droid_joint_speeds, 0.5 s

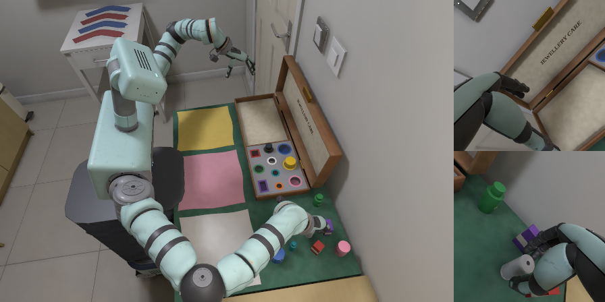R joints 93 82 -85 100 -128 55 -141, 629 -317 45, 0 1 -100, 100 0 0, 37, tips 12 14 104, 18 64 105, 3 63 105. L joints 93 88 -38 123 122 -113 96, 494 248 263, 0 0 -100, -100 0 0, 81, tips 13 10 103, 18 -89 104, 3 -90 105. Torso joints 128. Base. Camera 374 -582 883, 3 60 -80, 99 -13 -7

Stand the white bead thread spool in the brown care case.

[0.00, 0.00, 0.00, 0.00, 0.00, 0.00, 0.00, 0.68, 0.002, 0.012, 0.000, -0.002, -0.010, 0.000, 0.002, -0.010, 0.000, 0.00, 0.00, 0.00, 0.00, 0.00, 0.00, 0.00, 0.00, 0.000, 0.000, 0.000, 0.000, 0.000, 0.000, 0.000, 0.000, 0.000, 0.000, 0.000, 0.000, 0.000]
